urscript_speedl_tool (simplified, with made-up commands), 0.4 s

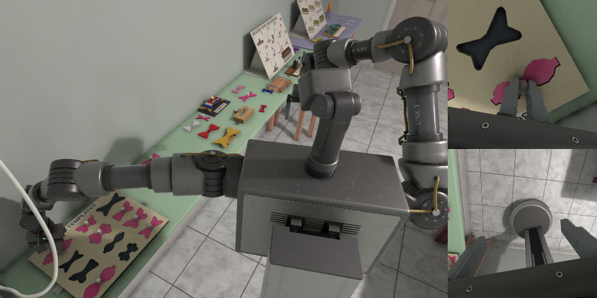R 288 643 894, 0 100 0, 98 0 -19, 110. L -617 1018 591, 1 100 -1, -99 1 -16, 13. Base. Camera 1953, 0 66 75, 100 0 0

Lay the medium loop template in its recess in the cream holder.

right: speedl(in_tool([0.000, 0.000, 0.000, 0.00, 0.00, 0.00]), a=5)
right: rq_move(0)
left: speedl(in_tool([-0.001, 0.001, 0.000, 0.00, 0.00, 0.00]), a=5)
left: rq_move(181)
set_base([0.000, 0.000, 0.000])
